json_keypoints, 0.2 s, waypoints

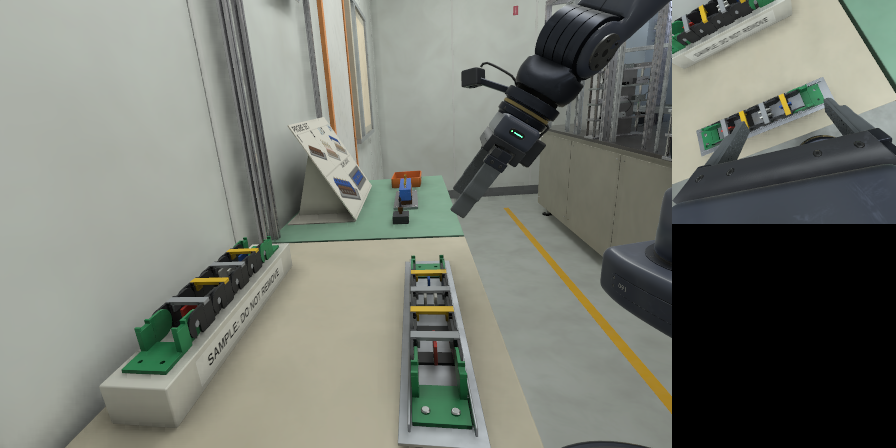R 411 -68 1037, 53 -24 -81, -42 -91 0, 110. Base. Camera 641 441 1179, -8 -95 -30, -99 12 -11
{"arm": {"points": [347.1, -38.7, 1134.5, 438.1, -9.0, 1037.2, 383.6, -127.1, 1037.1]}, "base": [0.0, 0.0, 0.000]}

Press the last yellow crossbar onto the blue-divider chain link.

{"done": true}
